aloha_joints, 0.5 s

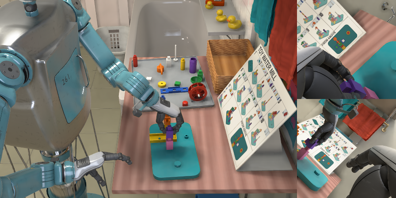R joints 46 74 -118 131 -79 -59 125, 310 -206 99, 60 30 -74, 66 34 67, 96, tips 15 -12 123, 21 106 124, 4 106 125. L joints 35 0 -53 99 -11 -103 59, 457 6 106, 1 3 -100, -98 -20 -2, 19, tips 16 -30 124, 22 -64 125, 3 -64 125. Torso joints 396. Base. Camera 578 -925 930, -16 79 -59, 98 18 -4
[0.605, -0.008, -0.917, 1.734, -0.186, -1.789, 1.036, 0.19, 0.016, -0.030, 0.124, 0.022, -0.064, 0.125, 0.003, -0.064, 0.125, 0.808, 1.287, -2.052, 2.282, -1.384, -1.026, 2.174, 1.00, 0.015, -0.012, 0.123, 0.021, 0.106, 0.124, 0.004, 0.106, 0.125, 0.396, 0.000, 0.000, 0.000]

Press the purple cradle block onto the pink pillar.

[0.600, -0.007, -0.919, 1.725, -0.188, -1.776, 1.040, 0.04, 0.019, -0.056, 0.114, 0.020, -0.046, 0.118, 0.004, -0.054, 0.121, 0.808, 1.287, -2.052, 2.282, -1.384, -1.026, 2.174, 1.00, 0.015, -0.012, 0.123, 0.021, 0.106, 0.124, 0.004, 0.106, 0.125, 0.396, 0.000, 0.000, 0.000]
